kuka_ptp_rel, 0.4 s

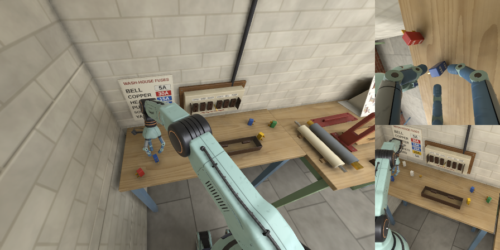R joints -33 64 46 12 89 59, 441 376 890, -48 1 -88, 77 -48 -43, 45, tips 0 -31 147, 27 15 147, -27 15 147. Torso joints 286. Base. Head -3 48. Camera 50 206 1535, 67 -3 -75, -4 -100 0

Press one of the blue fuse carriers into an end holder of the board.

PTP_REL {A1 -0.30, A2 0.32, A3 3.15, A4 0.14, A5 -3.46, A6 -0.45}
GRIP(21.5)
SET_thumb({thumb_x 0.0, thumb_y 13.2, thumb_z -0.2})
SET_index({index_x -11.7, index_y -6.3, index_z -0.1})
SET_middle({middle_x 11.7, middle_y -6.3, middle_z -0.1})
